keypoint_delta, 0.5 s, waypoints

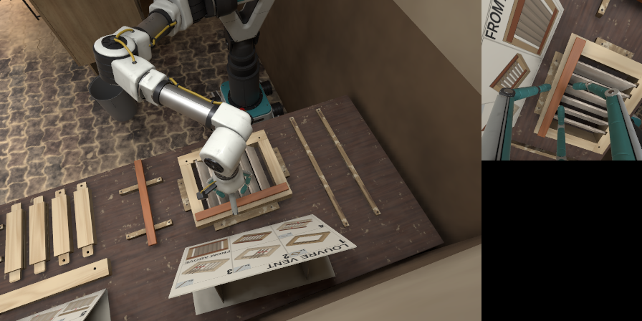R -68 828 286, 0 100 -1, -18 1 98, 54, tips 0 -32 200, 29 16 201, -30 16 201. Base. Camera 930, -5 89 44, 100 5 0

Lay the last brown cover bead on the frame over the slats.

R353496528451501513546500489i499500500m502500500 B500500500
